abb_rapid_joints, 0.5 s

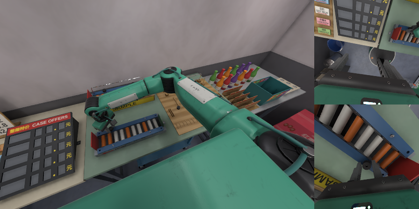R joints 81 1 -100 86 -99 80 -141, 505 122 898, -1 -1 -100, -75 67 0, 32. L joints 19 104 -1 132 112 -95 41, 352 414 1173, 0 0 -100, 0 -100 0, 110. Torso joints 690. Base. Head -22 50. Camera 126 -26 1476, 59 -24 -77, -37 -93 0
T_ROB_R: MoveAbsJ [80.5,1.2,-100.2,86.3,-98.5,79.9,-141.5], vmax, fine, tool0;
T_ROB_R: g_MoveTo 31.7;
T_ROB_L: MoveAbsJ [19.1,103.6,-0.7,132.4,112.2,-94.7,41.0], vmax, fine, tool0;
T_ROB_L: g_MoveTo 110.0;
Set_torso [689.7];
Set_base [0.0,0.0,0.0];
Set_head [-22.0,49.9];

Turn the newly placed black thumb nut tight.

T_ROB_R: MoveAbsJ [77.5,1.7,-96.6,86.3,-101.8,82.9,-78.7], vmax, fine, tool0;
T_ROB_R: g_MoveTo 14.7;
Set_base [0.0,0.1,0.0];
Set_head [-21.9,49.9];
